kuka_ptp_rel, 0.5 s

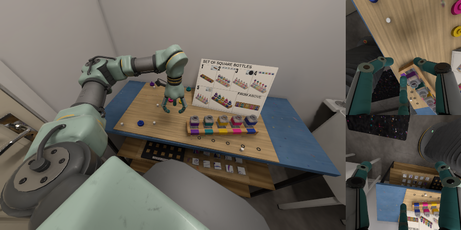R joints -7 112 22 118 -101 112 87, 334 -420 278, 0 0 -100, 0 100 0, 142, tips 0 -82 147, 71 41 147, -71 41 147. L joints 89 52 -79 113 -130 123 48, 450 261 158, 1 0 -100, 87 49 0, 50, tips 0 34 147, 29 -16 147, -29 -16 146. Torso joints 347. Base. Head 32 47. Camera 92 42 561, 57 37 -73, 54 -84 0

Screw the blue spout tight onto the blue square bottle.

R: PTP_REL {A1 -0.17, A2 0.06, A3 0.05, A4 -0.10, A5 0.05, A6 -0.10, A7 -0.02}
L: PTP_REL {A1 -8.95, A2 20.00, A3 1.00, A4 4.61, A5 1.00, A6 -9.81, A7 1.64}
L: GRIP(50.3)
